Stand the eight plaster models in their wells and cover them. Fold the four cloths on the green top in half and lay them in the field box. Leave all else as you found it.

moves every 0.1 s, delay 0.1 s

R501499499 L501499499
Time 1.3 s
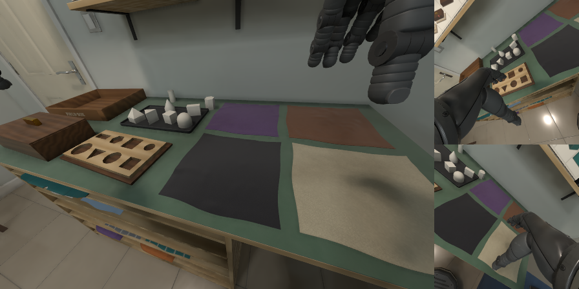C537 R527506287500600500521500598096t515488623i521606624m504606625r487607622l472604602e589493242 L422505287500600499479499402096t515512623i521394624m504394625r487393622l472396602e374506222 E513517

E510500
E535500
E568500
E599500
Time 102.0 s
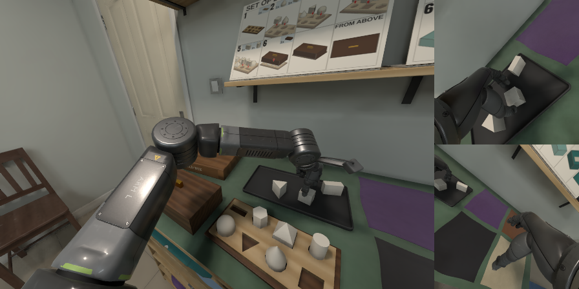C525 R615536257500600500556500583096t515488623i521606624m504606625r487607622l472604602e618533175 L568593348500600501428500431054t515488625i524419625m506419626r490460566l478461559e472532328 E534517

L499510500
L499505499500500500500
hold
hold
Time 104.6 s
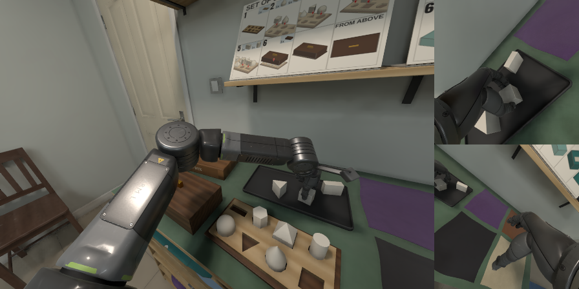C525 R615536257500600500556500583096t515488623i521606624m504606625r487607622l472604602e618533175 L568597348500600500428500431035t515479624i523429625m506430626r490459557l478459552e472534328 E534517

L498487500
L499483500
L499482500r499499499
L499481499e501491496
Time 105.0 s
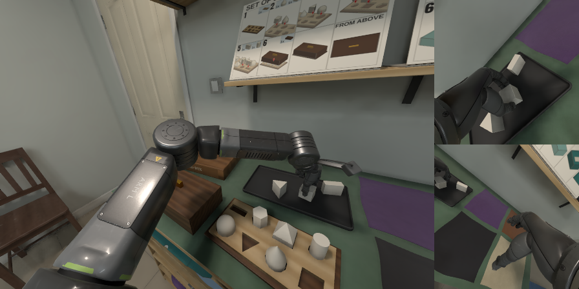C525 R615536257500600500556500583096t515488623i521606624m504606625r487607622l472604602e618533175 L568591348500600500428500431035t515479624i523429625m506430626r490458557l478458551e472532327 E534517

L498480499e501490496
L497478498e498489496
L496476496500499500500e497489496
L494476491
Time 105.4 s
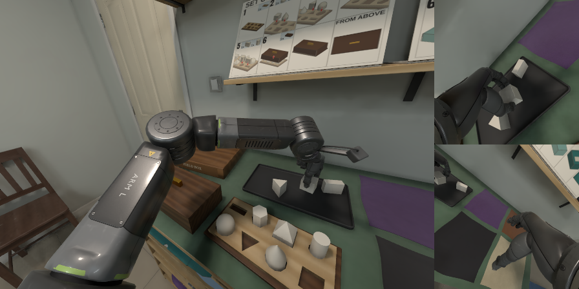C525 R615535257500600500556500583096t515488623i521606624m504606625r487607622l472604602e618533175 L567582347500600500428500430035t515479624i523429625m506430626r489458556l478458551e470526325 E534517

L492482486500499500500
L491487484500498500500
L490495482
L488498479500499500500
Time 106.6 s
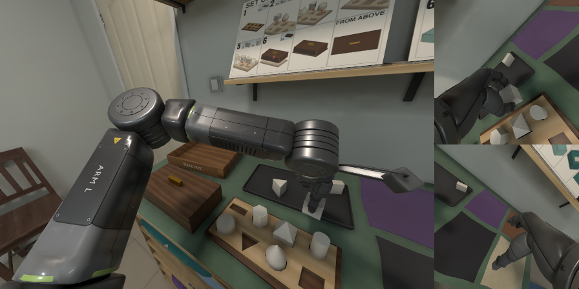C525 R615535256500600500556500583096t515488623i521606624m504606625r487607622l472604602e618533175 L552577315500600501433501426035t515479624i523429625m506430626r489458556l478458551e460514321 E534517

L484499468500499501500e499489493
L484499470e500491493
L485499472499499500500e499492494
L486499475e500492494
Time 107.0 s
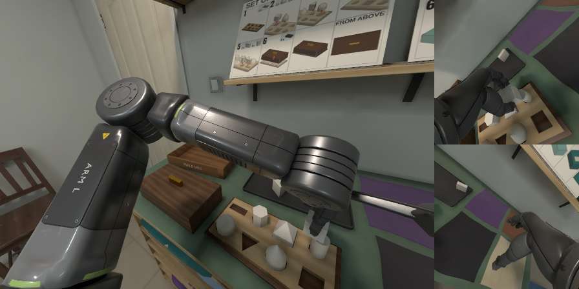C525 R615535256500600500556500583096t515488623i521606624m504606625r487607622l472604602e618533175 L546577302500600501434500425035t515479624i523429625m506430626r489458556l478458551e460509318 E534517

L487499477500499500500e502491493
L488500479
L490501481500499500500
L491507483499499500500
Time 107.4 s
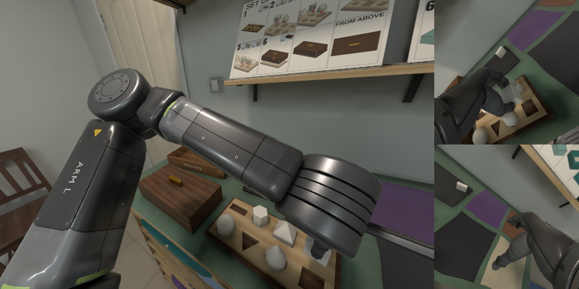C525 R615535257500600500556500583096t515488623i521606624m504606625r487607622l472604602e618533175 L541577293500600501435501424035t515479624i523429625m506430626r489458556l478458551e461506315 E534517

L492514486
L494518491
L496518495
L498516498500499500500e510503500
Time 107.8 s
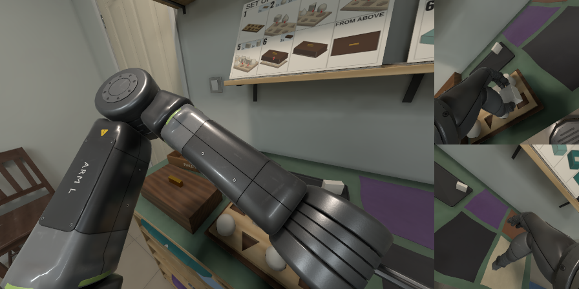C525 R615535257500600500556500583096t515488623i521606624m504606625r487607622l472604602e618533175 L539585289500600500435500424035t515479624i523429625m506430626r489458556l478458551e465508316 E534517

L499515499e509503500
L499514500500500500500e508505501
L499512500
L498506500
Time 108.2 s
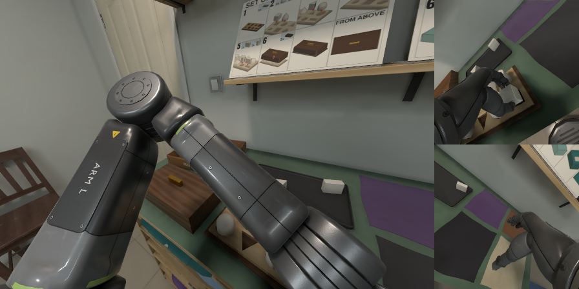C525 R615535256500600500556500583096t515488623i521606624m504606625r487607622l472604602e618533175 L539591289500600500436500423035t515479624i523429625m506430626r489458556l478458551e468509316 E534517

hold
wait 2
L499499500
L499500500500498500500
L499501500
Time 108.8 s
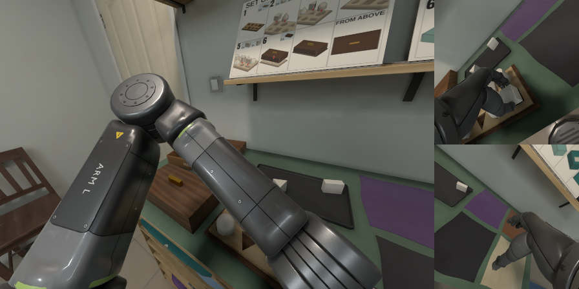C525 R615535256500600500556500583096t515488623i521606624m504606625r487607622l472604602e618533175 L539591289500600500436500423035t515479624i523429625m506430626r489458556l478458551e469509316 E534517

L499501500
L499501500
L499502500
L499502499
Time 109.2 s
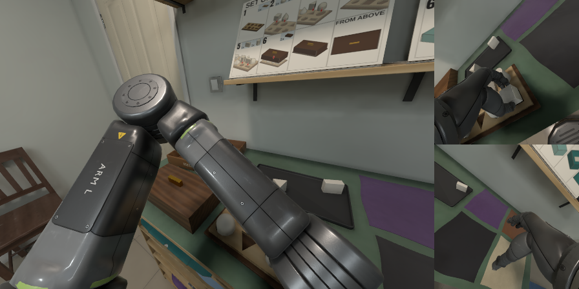C525 R615535256500600500556500583096t515488623i521606624m504606625r487607622l472604602e618533175 L539592289500600500437500422035t515479624i523429625m506430626r489458556l478458551e469510316 E534517

L499502499
L498501500
L498501500
L499502500
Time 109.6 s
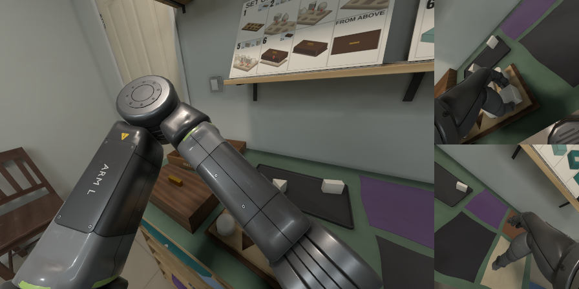C525 R615535256500600500556500583096t515488623i521606624m504606625r487607622l472604602e618533175 L539593289499600500437500422035t515479624i523429625m506430626r489458556l478458551e470511316 E534517

L499502500
L499502500
L498502500
L498502499
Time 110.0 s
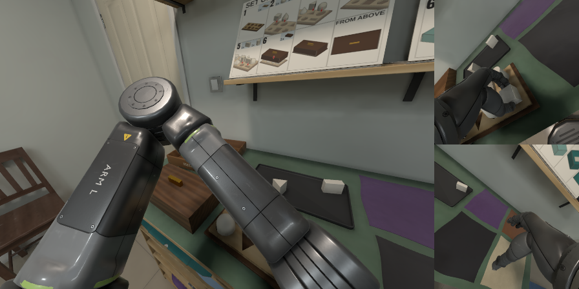C525 R615535256500600500556500583096t515488623i521606624m504606625r487607622l472604602e618533175 L539595289499600500437500422035t515479624i523429625m506430626r489458556l478458551e471511317 E534517

L499501499
L499501500499500500500
hold
L499499500500500500500
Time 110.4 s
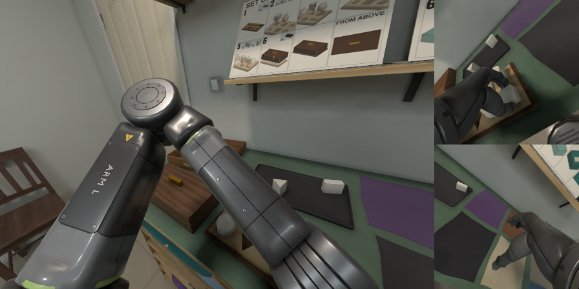C525 R615535256500600500556500583096t515488623i521606624m504606625r487607622l472604602e618533175 L539595289500600500437500422035t514479624i523429625m506430625r489458556l478458551e471512317 E534517

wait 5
Lt501488498i500506499m500506498
Lt500497500i500501500m500502500
Lt500501500i500499500m500499500
Lt500501500i500498500m500499500
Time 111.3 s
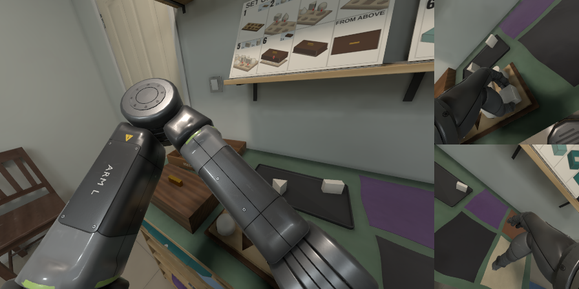C525 R615535256500600500556500583096t515488623i521606624m504606625r487607622l472604602e618533175 L539595289499600500437500422039t514482625i524428625m506428626r489458556l478458551e471512317 E534517

Lt500502500i500498500m500498500
Lt500502500i500497500m500497500
Lt500504500i500496500m500493500r500501502l500501501
Lt500502500i500496500m500495500r501503503l501502505
Lr500501506l500501504
Lr500501504l501502504
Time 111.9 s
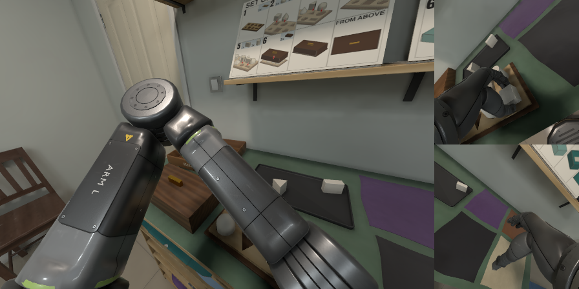C525 R615535256500600500556500583096t515488623i521606624m504606625r487607622l472604602e618533175 L539595289499600500437500422047t514485625i524423625m506422626r490460559l478460553e471512317 E534517

Lt501500500r500500503l501501505
Lr500500502
Lr500500502
Lr500500502
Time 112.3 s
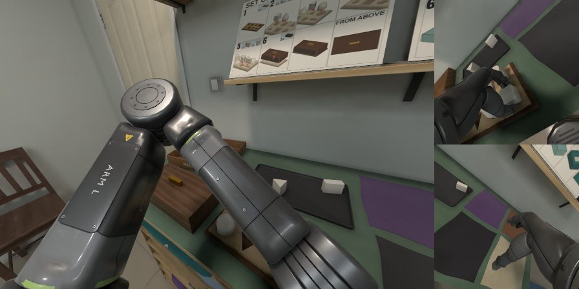C525 R615535256500600500556500583096t515488623i521606624m504606625r487607622l472604602e618533175 L539595289499600500437500422047t515484625i524423625m506422626r490460563l479461559e471512317 E534517

L498497500r500500502
L498491500r500500502
L499485500
L499480499
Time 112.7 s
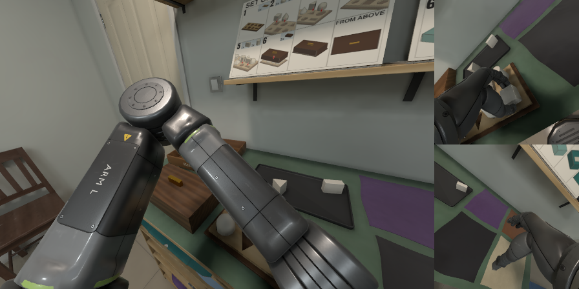C525 R615535256500600500556500583096t515488623i521606624m504606625r487607622l472604602e618533175 L539593289500600500437500422047t515484625i524423625m506422626r490460565l479461559e469510316 E534517

L498477499
L498476500
L499480501
L499488502
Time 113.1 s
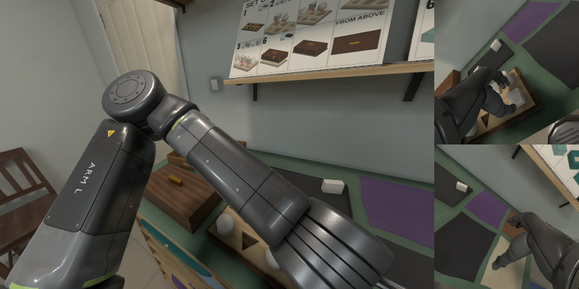C525 R615535256500600500556500583096t515488623i521606624m504606625r487607622l472604602e618533175 L539584289500600500437500422047t515484625i524423625m506422626r490460566l479461559e464507315 E534517

L500494505500501500500
L500497509500503500500
L500498513500504500500e489504506
L500498517500505499500e486506507
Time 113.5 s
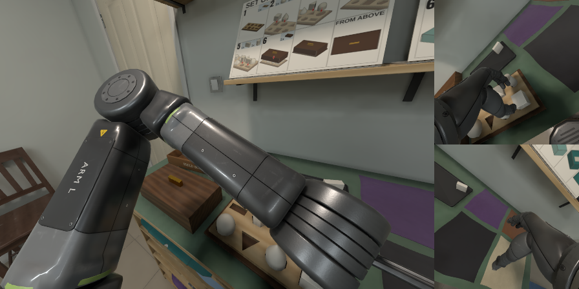C525 R615535257500600500556500583096t515488623i521606624m504606625r487607622l472604602e618533175 L539582292499600500435499424047t515484625i524423625m506422626r490460566l479461559e461508317 E534517

L501497521500507499500e484509509
L502498526500508500500
L503498531500509500500
L503498535500511500500
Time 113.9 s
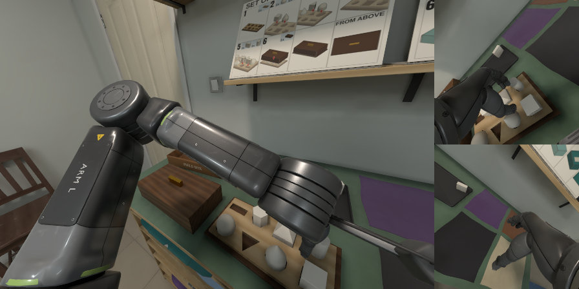C525 R615535257500600500556500583096t515488623i521606624m504606625r487607622l472604602e618533175 L541581302500600499427499431047t515484625i524423625m506422626r490460566l479461559e453514322 E534517

L503498538500512499500
L504498541501513499500e481518510
L504499543501513500500e485518509
L504499544501514500500e489519509
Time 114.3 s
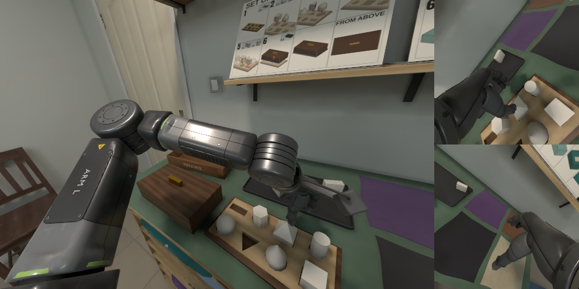C525 R615535256500600500556500583096t515488623i521606624m504606625r487607622l472604602e618533175 L543581319500600500416500446047t515484625i524423625m506422626r490460566l479461559e446522326 E534517

L505498545500514499500e491520509
L505498545500514499500e497519508
L504499543501513500500e501520508
L503499540501513500500e504518507
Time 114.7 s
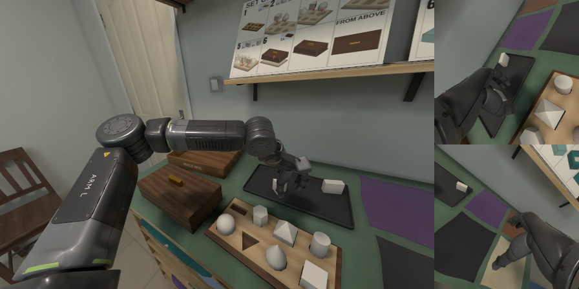C525 R615534256500600500556500583096t515488623i521606624m504606625r487607622l472604602e618533175 L545581338500600499407500464047t515484625i524423625m506422626r490460566l479461559e444530330 E534517

L503499537501512500500e508516506
L503499533501510500500e510514504
L502500526500508500500e512512504
L501498514500505499500
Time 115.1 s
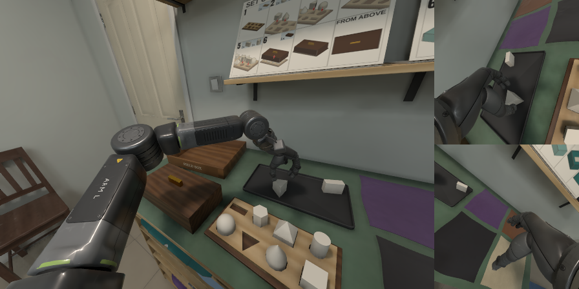C525 R615535256500600500556500583096t515488623i521606624m504606625r487607622l472604602e618533175 L547581354500600499402500480047t515484625i524423625m506422626r490460566l479461559e448536332 E534517

hold
L499499499
hold
L500501499t500503500i500496500m500497500
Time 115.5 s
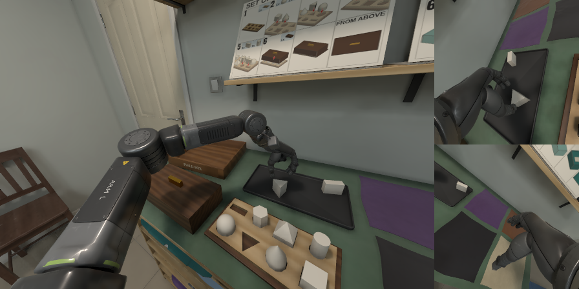C525 R615535256500600500556500583096t515488623i521606624m504606625r487607622l472604602e618533175 L547581356501600499402500483047t515484625i524423625m506422626r490460566l479461559e449537332 E534517

L501505499501500500500
L502510499i500497500
L502514500501499501500
L502516500
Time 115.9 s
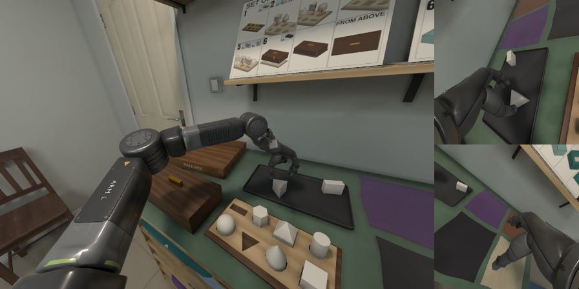C525 R615535256500600500556500583096t515488623i521606624m504606625r487607622l472604602e618533175 L548584356500600500402500482053t515487625i524419625m506419626r490460566l479461559e450539333 E534517

L501518499
L500518499
L499514500e501504501
L498511500
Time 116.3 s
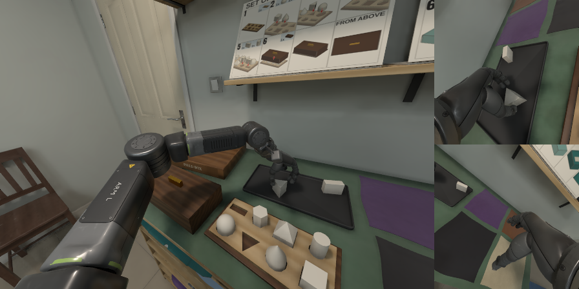C525 R615535256500600500556500583096t515488623i521606624m504606625r487607622l472604602e618533175 L549592356499600500402500482053t515487625i524419625m506419626r490460566l479461559e450541333 E534517

hold
hold
hold
Lt500495500i500504500m500505500
Lt500494500i500505500m500506500
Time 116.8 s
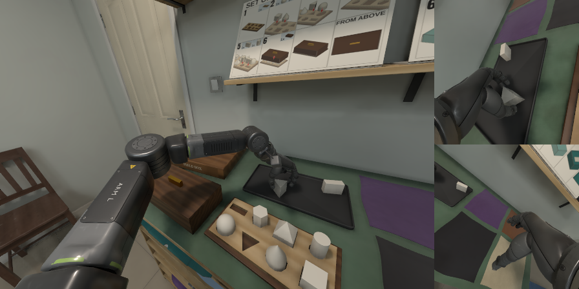C525 R615535256500600500556500583096t515488623i521606624m504606625r487607622l472604602e618533175 L549594356499600501402500482053t515487625i524419625m506419626r490460566l479461559e450542333 E534517

Li500505500
Lt500495500i500505500m500506500
L499499499t500496500i500505500m500506500
Lt500496500i500505500m500506500
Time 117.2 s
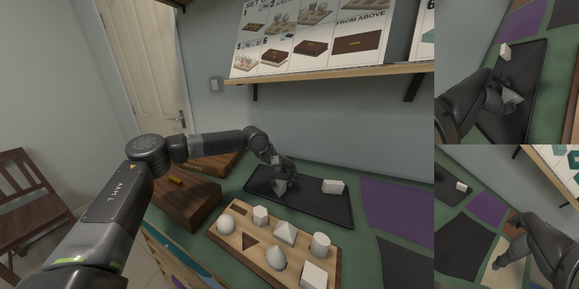C525 R615535256500600500556500583096t515488623i521606624m504606625r487607622l472604602e618533175 L549594356499600501402500482039t515481625i524426625m506427626r490460566l479461559e450542333 E534517

Lt500495500i500505500m500506500
Li500505500m500506499
Lt500500499i500505500m500501499
Li500505500
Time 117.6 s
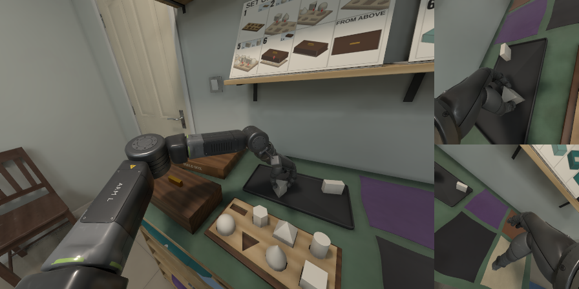C525 R615535256500600500556500583096t515488623i521606624m504606625r487607622l472604602e618533175 L549594356499600501402500482032t515479625i524431626m506432626r490460566l479461559e450542333 E534517

Li500506500
Lt500499500i500506500
Lt500499500i500507499
Li499508499
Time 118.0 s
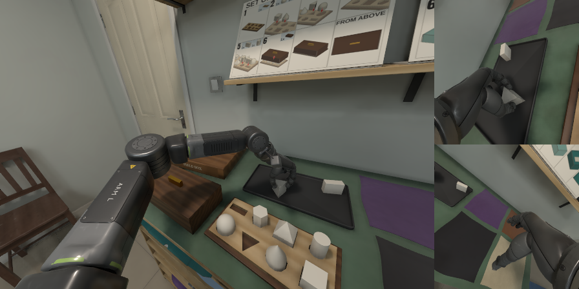C525 R615535256500600500556500583096t515488623i521606624m504606625r487607622l472604602e618533175 L549594356499600501402500482032t515481624i524436626m506432625r490460566l479461559e450542333 E534517

Li499507499
L499499500i499507499
Li499507499
Li499507499
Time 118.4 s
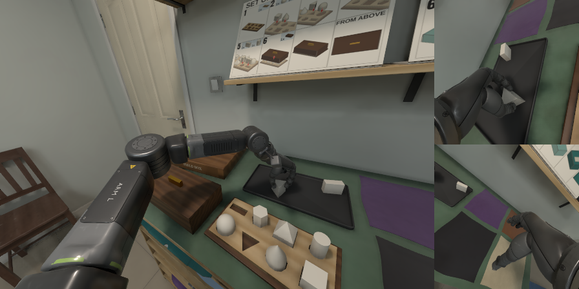C525 R615535256500600500556500583096t515488623i521606624m504606625r487607622l472604602e618533175 L549594356500600501402500482031t515482624i524441626m506432625r490460566l479461559e450542333 E534517

Li499507499
Li499508499
Lt501495500i499504499
Lt501490499i498505498m500503499r500500499l500500499
Lt502484498i498506497m500505499r500500497l500500497
Lt502483497i498508497m500506498l501500497
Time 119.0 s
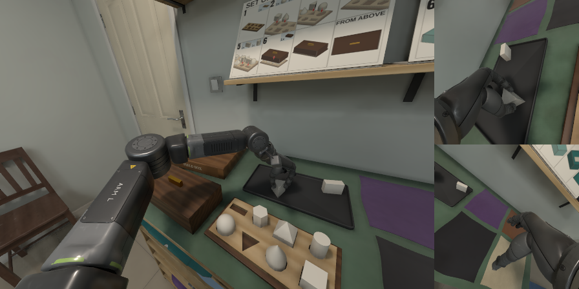C525 R615535256500600500556500583096t515488623i521606624m504606625r487607622l472604602e618533175 L549594356499600501402500482029t514482625i524443626m506432625r490460565l479461559e450542333 E534517

Lt502488498i499507497m500504499r500500497
Lt502490498r500500497l501499497
hold
Lr500500497
Li498506498r500499497l500500498
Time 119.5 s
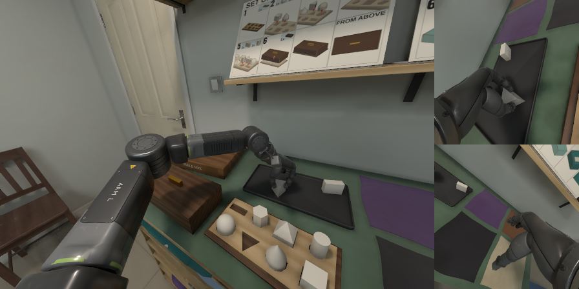C525 R615535256500600500556500583096t515488623i521606624m504606625r487607622l472604602e618533175 L549594356499600501402500482028t514481624i525443626m506432625r490460560l479460554e450542333 E534517

hold
hold
Lr500499498l500499499
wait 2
L499493499r499499499l500499499
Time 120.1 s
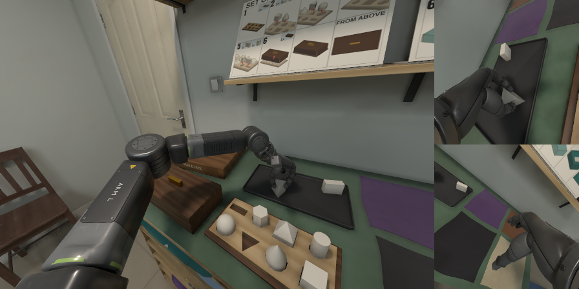C525 R615535256500600500556500583096t515488623i521606624m504606625r487607622l472604602e618533175 L549594356499600501402500482028t514481624i525443626m506432625r490459557l479459552e450542333 E534517

L499488499
L499484500
L499482500
L499481499t502488498i498507497m500505498r500499499
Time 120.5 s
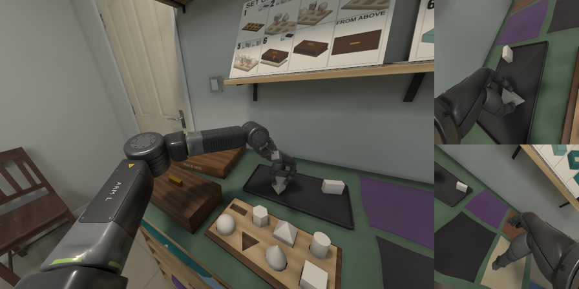C525 R615535256500600500556500583096t515488623i521606624m504606625r487607622l472604602e618533175 L549589356499600501402500482028t514481624i525443626m506432625r490458556l478458551e450540333 E534517

L499480499t502487498i498508497
L497478498t502485497m500506498
L495477495500501500500e497489497
L491479491500503500500e493489497
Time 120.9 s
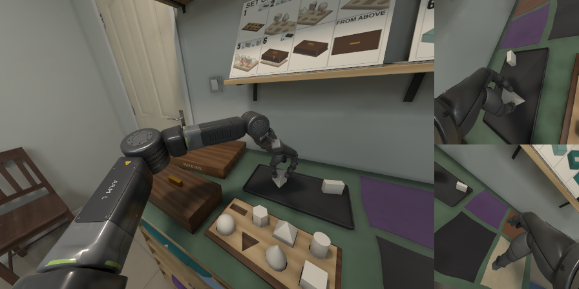C525 R615535256500600500556500583096t515488623i521606624m504606625r487607622l472604602e618533175 L548580355500600501402500482027t514480624i525443626m506433625r490457556l478458551e449536332 E534517

L489482488500504500500
L487489485500504500500
L485496484500503500500
L484499482500503500500
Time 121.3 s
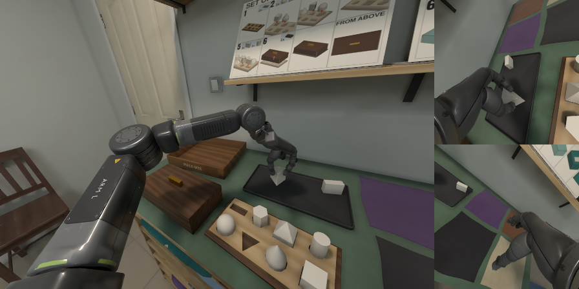C525 R615535256500600500556500583096t515488623i521606624m504606625r487607622l472604602e618533175 L543576349500600501401500488027t514480624i525443626m506432625r490457556l478458551e444534331 E534517

L482499479500504500500
L480499477500504500500
L478498476500504500500e478499496
L477499474499504500500e477499495
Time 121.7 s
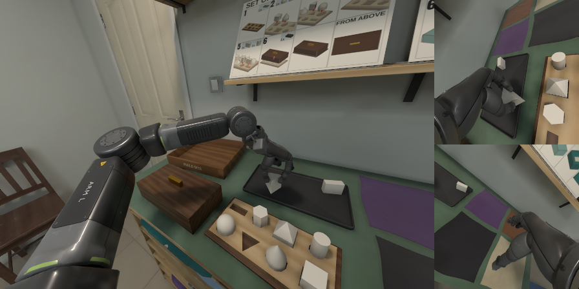C525 R615535256500600500556500583096t515488623i521606624m504606625r487607622l472604602e618533175 L535576340500600501400500493027t514480624i525443626m506432625r490457556l478458551e434535330 E534517

L477499473499504500500e478501495
L477499473500504500500e479503495
L478499474500504500500t503487498e480501494
L479499475500504500500t503486497
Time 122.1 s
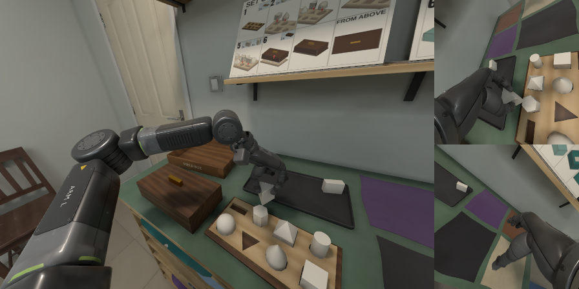C525 R615534256500600500556500583096t515488623i521606624m504606625r487607622l472604602e618533175 L526575328500600501400500499027t514480624i525443626m506432625r490457556l478458551e424535327 E534517

L479499475500503500500
L481499477499503501500
L482499479499504501500t502487498
L484500482500503500500t502486497
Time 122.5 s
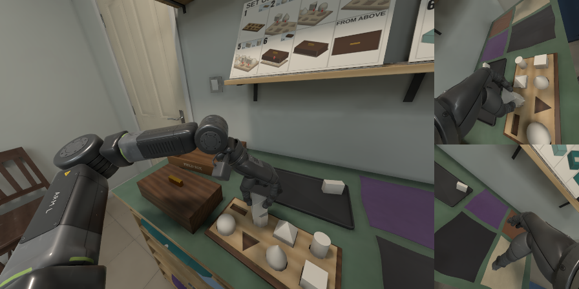C525 R615535256500600500556500583096t515488623i521606624m504606625r487607622l472604602e618533175 L518576318500600501400500505027t515480624i525443626m506432625r490457556l478458551e417537325 E534517

L486501484500503500500
L487505485500503500500
L488512486500503500500t502486498e489503495
L492516490e493504497
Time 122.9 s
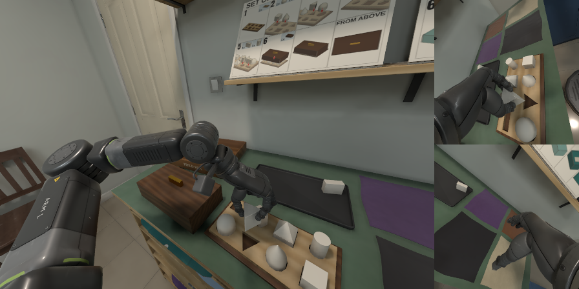C525 R615535257500600500556500583096t515488623i521606624m504606625r487607622l472604602e618533175 L512579312500600501400500509027t515480624i525443626m506432625r490457556l478458551e412539323 E534517

L496517495
L498517498
L499515499t502490498i498507498m500504499
L499513499
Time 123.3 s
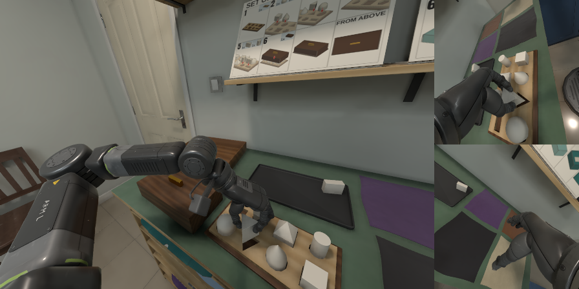C525 R615535256500600500556500583096t515488623i521606624m504606625r487607622l472604602e618533175 L511586311500600501400500509028t515480624i525443626m506432625r490457556l478458551e411542323 E534517

L499511499
L499506499
hold
hold
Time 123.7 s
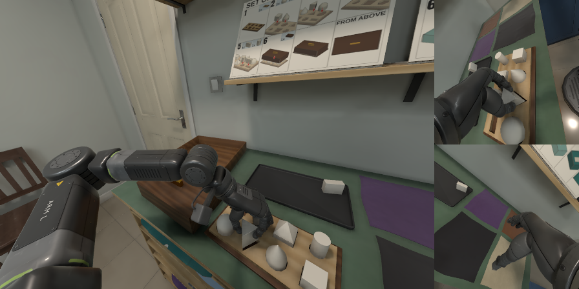C525 R615535257500600500556500583096t515488623i521606624m504606625r487607622l472604602e618533175 L511590311500600501400500509028t515480624i525443626m506432625r490457556l478458551e411543323 E534517

L500499499500501500500
L501500499499502500500
L501501498499502500500
L500502498
L500502499
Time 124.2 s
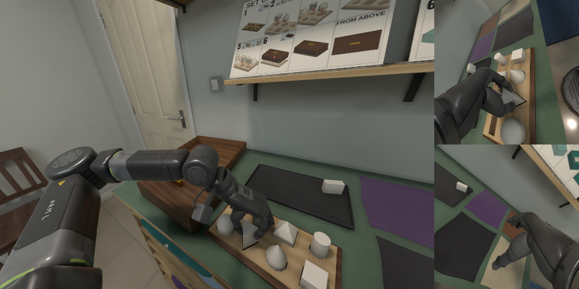C525 R615535257500600500556500583096t515488623i521606624m504606625r487607622l472604602e618533175 L512590310500600500401500511028t515480624i525443626m506432625r490457556l478458551e411543324 E534517

hold
L499501499
L499502499
L499502499
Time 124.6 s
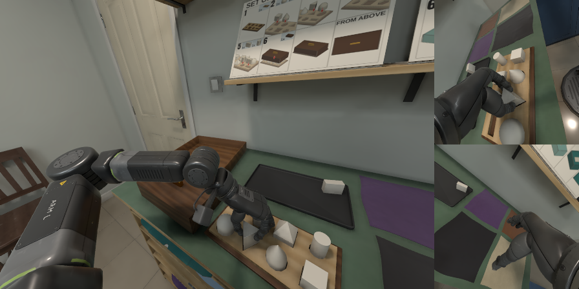C525 R615535257500600500556500583096t515488623i521606624m504606625r487607622l472604602e618533175 L512591310500600500401500511028t515480624i525443626m506432625r490457556l478458551e411544324 E534517

L499502500
L499502500
L499502499
L499501499
